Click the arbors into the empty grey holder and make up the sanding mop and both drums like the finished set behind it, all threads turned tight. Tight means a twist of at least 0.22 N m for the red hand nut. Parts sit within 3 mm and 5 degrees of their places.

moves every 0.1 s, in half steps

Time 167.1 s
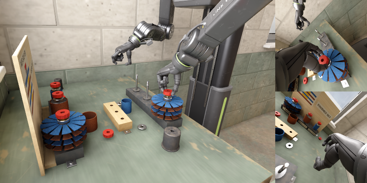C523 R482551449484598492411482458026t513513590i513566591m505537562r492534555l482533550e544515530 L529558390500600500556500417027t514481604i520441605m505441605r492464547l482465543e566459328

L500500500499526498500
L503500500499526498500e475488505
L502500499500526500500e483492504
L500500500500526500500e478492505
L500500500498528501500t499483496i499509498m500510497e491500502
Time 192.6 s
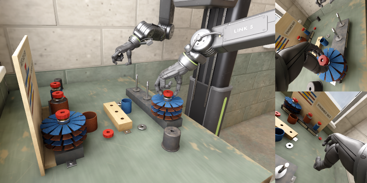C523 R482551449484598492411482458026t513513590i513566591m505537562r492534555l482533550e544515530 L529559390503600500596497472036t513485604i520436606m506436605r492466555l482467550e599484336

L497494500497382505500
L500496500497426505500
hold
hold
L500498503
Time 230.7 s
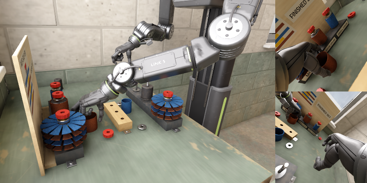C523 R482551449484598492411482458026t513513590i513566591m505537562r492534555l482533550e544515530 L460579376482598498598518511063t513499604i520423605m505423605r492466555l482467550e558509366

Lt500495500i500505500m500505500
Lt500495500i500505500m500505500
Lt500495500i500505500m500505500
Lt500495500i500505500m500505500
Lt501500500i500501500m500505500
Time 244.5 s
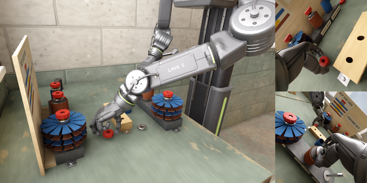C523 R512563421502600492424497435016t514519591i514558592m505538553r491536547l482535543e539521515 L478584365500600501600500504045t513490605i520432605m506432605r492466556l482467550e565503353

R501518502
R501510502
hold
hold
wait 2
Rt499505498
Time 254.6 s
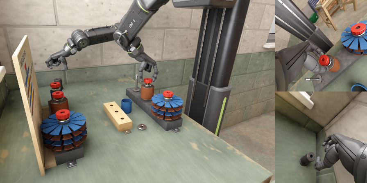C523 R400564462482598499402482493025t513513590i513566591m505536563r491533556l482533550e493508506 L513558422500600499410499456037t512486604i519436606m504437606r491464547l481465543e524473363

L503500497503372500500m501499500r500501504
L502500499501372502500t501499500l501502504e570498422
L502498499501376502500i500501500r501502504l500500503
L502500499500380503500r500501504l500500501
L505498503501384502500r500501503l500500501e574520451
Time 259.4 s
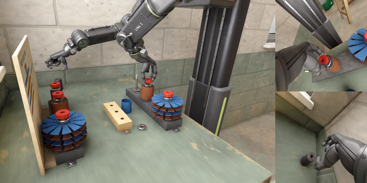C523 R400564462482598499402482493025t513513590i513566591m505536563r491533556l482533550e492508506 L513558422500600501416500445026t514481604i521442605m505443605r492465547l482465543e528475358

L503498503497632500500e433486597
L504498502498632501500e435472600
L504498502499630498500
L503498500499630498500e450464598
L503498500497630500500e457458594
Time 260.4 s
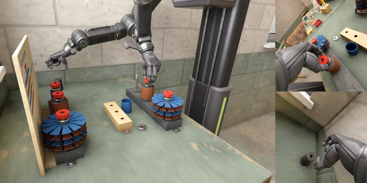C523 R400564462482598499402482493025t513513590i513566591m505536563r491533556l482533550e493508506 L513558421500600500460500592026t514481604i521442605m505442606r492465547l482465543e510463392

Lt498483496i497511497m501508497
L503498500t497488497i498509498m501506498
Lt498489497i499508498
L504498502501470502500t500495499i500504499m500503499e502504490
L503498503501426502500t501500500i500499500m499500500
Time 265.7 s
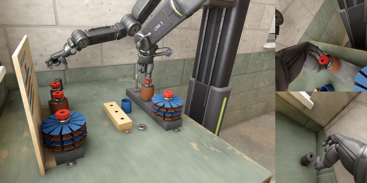C523 R400564463482598499402482493025t513513590i513566591m505536563r491533556l482533550e493508506 L513558422499600498484498401027t514481604i520441606m505442605r492466548l482466544e539474346

L503498503503630497500t499483496r500499499l500499499e435512571
L503498503502630496500
L503498503500632497500e429500589
L504498502499632498500
L504498502500632500500t498484495i499510497r499499499e431478598
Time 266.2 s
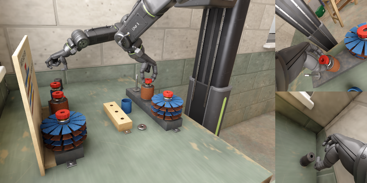C523 R400564462482598499402482493025t513513590i513566591m505536563r491533556l482533550e493508506 L513558422500600500413500451027t514481604i520441606m505442605r492465547l482465543e525475363

L504498502498630501500e437470598
L503498500497630500500e444468598
L503498500497632500500e453464595
L503498500497632500500e458456596
L503498500497632500500e466452589
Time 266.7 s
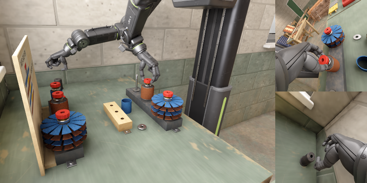C523 R400564462482598499402482493025t513513590i513566591m505536563r491533556l482533550e493508506 L513559422500600501417499555027t513481604i521441605m505442605r491464547l482465543e513468383

L502498499497624500500
L502498499497586500500
L503496500498544501500
hold
L503498500
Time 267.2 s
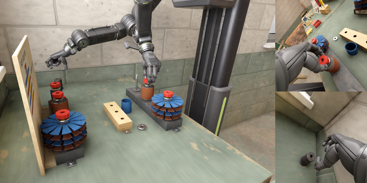C523 R400564462482598499402482493025t513513590i513566591m505536563r491533556l482533550e492508506 L513558421500600500461500592027t512481604i521442605m505442605r491464547l482465543e510463393

hold
L503498500500494500500t500488497i499507498m500505498
L504498502500456500500t500496499i500502499m500502499
L504498502500414500500t500501500i500499500m500499500
L504498502501384502500t500502500
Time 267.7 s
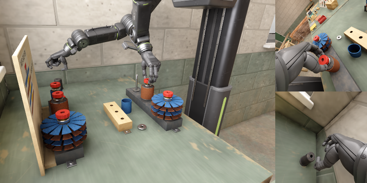C523 R400564462482598499402482493025t513513590i513566591m505536563r491533556l482533550e493508506 L513558422500600500441500581029t512482604i521440605m505440605r491464547l482465543e511465390

L503498500501374502500t501502500i499499500m500499500e534544416
L502498499500370500500t501502500i500498500m500498500e538538412
L502500499502370499500i500498500m500497500e540526414
L502500499502372499500i500498500
L501500502501372502500t500501500m500498500r500500501l500500501
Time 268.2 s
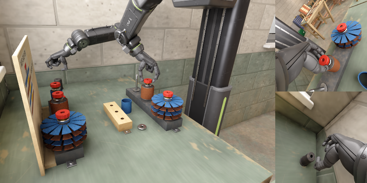C523 R400564462482598499402482493025t513513590i513566591m505536563r491533556l482533550e493508506 L513558422500600500400500494034t512484604i521437605m505437605r491464547l482465543e518472372

L502500499501372502500r500501503l500500502e567524403
L502498499501370502500i499500500r501503504l500501502
L503500497501372502500r500501505l501502505
L502500499501372502500l500501503e569498420
L502500499501376502500r500501503l500500503
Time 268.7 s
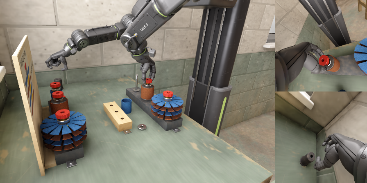C523 R400564462482598499402482493025t513513590i513566591m505536563r491533556l482533550e493508506 L513559422500600499451499413036t512485604i520437605m505436605r491466552l482467547e533475352

L502498499501378502500t500500501r500500502l500500501e551484446
L505498503503384500500r500500502l500500501e579524451
L508496506504386502500l500500501e617572461
L507498505503382503500r500500501e648612479
L504498499500376503500r500500501
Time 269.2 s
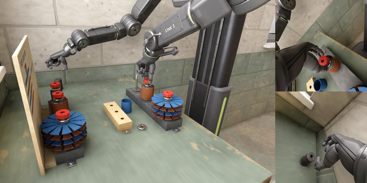C523 R400564462482598499402482493025t513513590i513566591m505536563r491533556l482533550e492508506 L513558422502600500530499405036t512486605i520437605m505436605r492466555l481467549e553483342

L500500497498370504500l501500501
L500498497498368504500
L499498498497368505500e596600581
L500498500497370505500l500501500
L501496502498396504500
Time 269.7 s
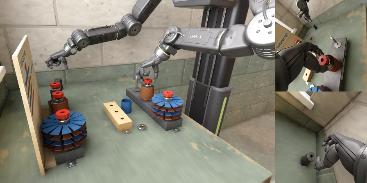C523 R400564462482598499402482493025t513513590i513566591m505536563r491533556l482533550e492508506 L513559421502600500598498482036t512485605i520437605m505436605r492466556l482467550e578507355

L501496502498438504500
L501496502
hold
hold
Lt500498500m500501500
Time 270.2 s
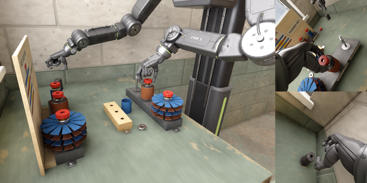C523 R400564462482598499402482493025t513513590i513566591m505536563r491533556l482533550e492508506 L513558421500600500600500509036t512485605i520437605m505436605r492466556l482467550e582512362

Lt500494500i500505500m500505500
hold
Lt500499500i500505500m500505500
Li501500500m500505500
Lt501493498i500502499m500502499
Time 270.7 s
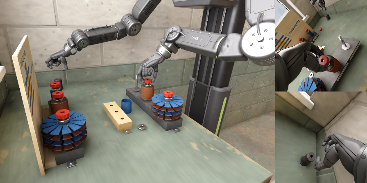C523 R400564462482598499402482493025t513513590i513566591m505536563r491533556l482533550e492508506 L513558421500600500600500509030t512483605i520440606m505441606r492466556l482467550e582512362

Lt502485497i499505499m500504498r500500498l500499499
Lt502478494i499508498m500507497l501500498
Li499509498r500500497
L501498502500528500500m499508497l501500498
L500500503500572500500r500500498l501500498e470454434
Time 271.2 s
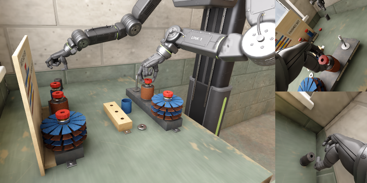C523 R400564462482598499402482493025t513513590i513566591m505536563r491533556l482533550e492508506 L513558421500600500600500505027t512481604i520441605m505442605r492466553l483467548e581512361

L501500502500608500500r500500498
L501498502502624499500r500500498l500500498
L501498502502630499500e404398421
L501498504502630499500r500500498l500500498
L501498504503628497500
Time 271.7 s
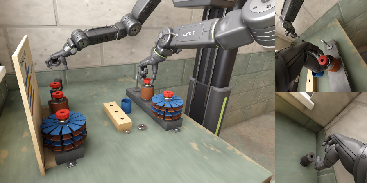C523 R400564462482598499402482493025t513513590i513566591m505536563r491533556l482533550e492508506 L513559422500600499565499424026t511481604i520441605m504442605r492467550l482467545e565493343

L501498504503622497500
L499498498502618499500m501507498r500499498l500499499
L499498498500618500500
L500496503500622500500
L504496505502628499500
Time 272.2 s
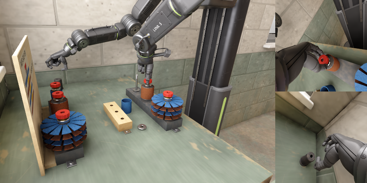C523 R400564462482598499402482493025t513513590i513566591m505536563r491533556l482533550e493508507 L513559421500600499488499401026t514480604i521441605m505442605r492466548l482466543e538474347

L504496505503630497500e434512574
L504496505500630497500t499481495r500499499l500499499
L504496505500630497500
L505498503499632498500e434492593
L505498503499632498500e431472601
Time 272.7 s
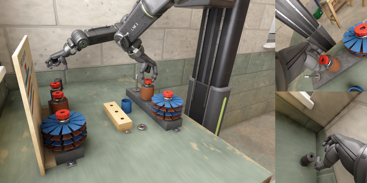C523 R400564462482598499402482493025t513513590i513566591m505536563r491533556l482533550e493508506 L513559422500600500406500465026t514480605i521441605m505442605r492465547l482465543e524476364

L504496502499632498500t498481495r499499500
L504496502499632498500e447466598
L506498500500630500500e454460594
L504498499498630501500e460452592
L504496499497632500500
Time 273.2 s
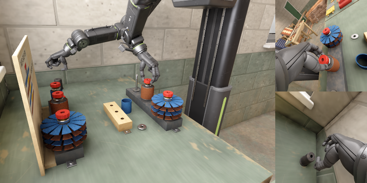C523 R400564462482598499402482493025t513513590i513566591m505536563r491533556l482533550e493508506 L513559422500600501420499560026t513480605i521441605m505442605r491464547l482465542e512467385

L503496497497616500500
L503496497497574500500e488478539
hold
hold
L503498500500502500500
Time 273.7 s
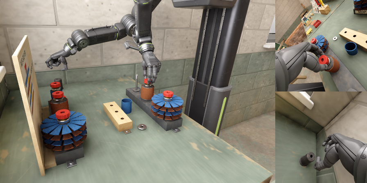C523 R400564462482598499402482493025t513513590i513566591m505536563r491533556l482533550e493508506 L513559422500600500461500592026t512480605i521441605m505441605r491464547l482465542e510463393

hold
hold
L503498500500454500500t499489498i499506499m500505499
L504496502500406500500t500498500i500501500m500501500
L504498502501374502500t501501500i500499500m500499500
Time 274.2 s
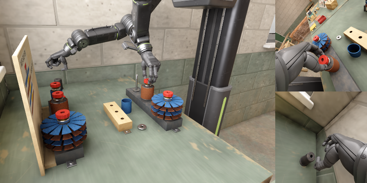C523 R400564462482598499402482493025t513513590i513566591m505536563r491533556l482533550e493508506 L513559422500600500440500580028t511481605i521440606m505440606r491464547l482465542e511465390

L504498502501366502500t501502500i500499500e535550415
L503498500500366500500t501502500i500498500m500498500
L502500499502364499500t501502500i500498500m500498500e546530406
L502500499500366500500t500503500i499497500m500497500
L500500497501366502500i500499500
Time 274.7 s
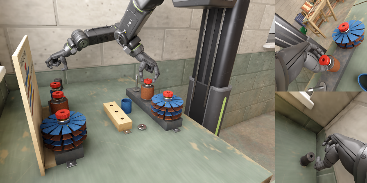C523 R400564462482598499402482493025t513513590i513566591m505536563r491533556l482533550e493508506 L513559422500600500400500499033t512484605i521437606m505438606r491464547l482465542e519473371

L502500499501366502500t500502500r500501501l500500501
L502500499501364502500t501501500i499500500r500501504
L502498499501364502500r500501503l500501503e572500412
L502498499501366502500t501500500r500501506l501502505
L502500499501374502500
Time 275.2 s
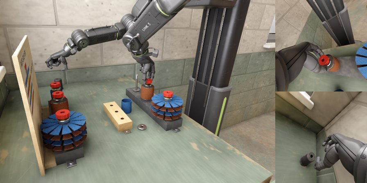C523 R400564462482598499402482493025t513513590i513566591m505536563r491533556l482533550e493508506 L513559422500600498460499408036t512486605i520436606m505437606r491466551l482466546e534474351

L503500500501384502500l500500503e552492450
L507498505504390502500r500500502l500500501e590546455
L508496506504388502500l500500501e636598466
L505498503503380503500l500500501e660626490
L503498497498370504500t500499500
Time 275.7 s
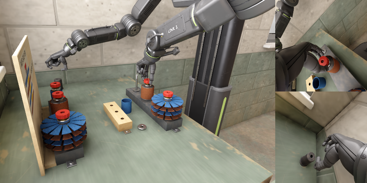C523 R400564462482598499402482493025t513513590i513566591m505536563r491533556l482533550e492508506 L513559422502600500547499412037t512486605i520436606m505437606r491466555l482467549e556486342

L502498496498364504500l501500501
L499498496498362504500e610610574
L499498498498380504500
L500498500498422504500
hold
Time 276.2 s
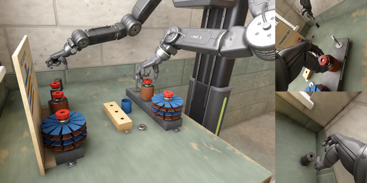C523 R400564462482598499402482493025t513513590i513566591m505536563r491533556l482533550e492508506 L513559421501600501599499484036t512485605i520436606m505437606r491466555l482467550e579507355

hold
L501498502
L501498502498500501500
R503498500
hold
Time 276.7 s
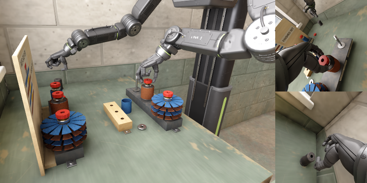C523 R400564462482598499402482493025t513513590i513566591m505536563r491533556l482533550e492508506 L513559421500600500599500488036t512485605i520436606m505437606r491466555l482467550e579508356

Lt500494500i500505500m500505500
Li500506500m500506500
Lt500497500i500506500m500506500
Lt500500499i500506500m500506500
Lt500493498i500503499m500503498
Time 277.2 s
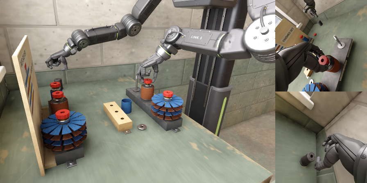C523 R400564462482598499402482493025t513513590i513566591m505536563r491533556l482533550e492508506 L513558421500600500599500488030t512484605i520442606m505442606r491466555l482467550e579508356

Lt501485497i499505499m500505498r500500498l500500498
Lt502478495i499508498m500507497
Li499508498m500508497r500500497
L503498500500518500500i499509498m500509497l501500498
L501500502500562500500i499509497r500500498
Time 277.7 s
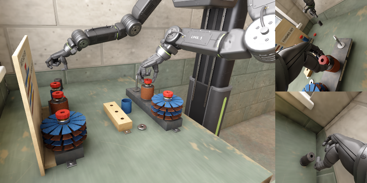C523 R400564462482598499402482493025t513513590i513566591m505536563r491533556l482533550e492508506 L513559421500600500599500486027t513482605i520442606m505442605r491466553l482467547e579508356

L501500502500602500500t501480495r500500498l501500498e438424427
L503500503502628499500r500500498l500500498
L503498503502632499500
L503498503502628499500r500500498l500500498
L503498503502620499500
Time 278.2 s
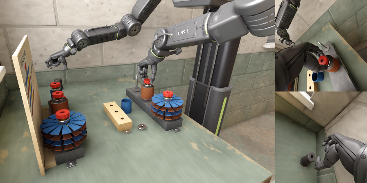C523 R400564462482598499402482493025t513513590i513566591m505536563r491533556l482533550e492508506 L513559422500600499551499414027t512482605i520443605m505442605r492466550l482467545e559488342

L500498500502614499500
L499498498499610498500r500499498l500499499
L497498500500612500500
L501498502502622499500
L503498503503632497500e440520572
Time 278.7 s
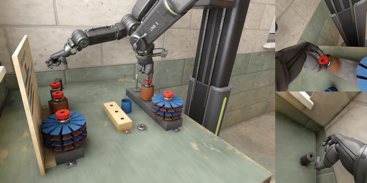C523 R400564463482598499402481493025t513513590i513566591m505536563r491533556l482533550e493508506 L513559422499600498466498406027t514481605i520442605m505442605r492466548l482466543e536474349

L503498503502636496500
L503496503500638497500e427500593
L503498503500638497500
L504498502500638500500e434482601
L504498502499638498500
